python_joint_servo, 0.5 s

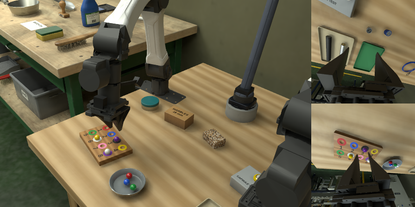R joints 18 11 105 52 90 2, 370 -202 60, 20 6 -98, -27 96 0, 28. L joints 0 26 75 80 89 1, 397 294 111, -2 -2 -100, -1 100 -2, 75. Camera 855 367 599, -64 -55 -53, -66 76 0
right.servo_j([0.306, 0.199, 1.834, 0.902, 1.577, 0.027])
right.gripper.move(0.028)
left.servo_j([0.007, 0.449, 1.317, 1.400, 1.554, 0.016])
left.gripper.move(0.075)

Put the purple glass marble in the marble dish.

right.servo_j([0.307, 0.243, 1.838, 0.855, 1.576, 0.030])
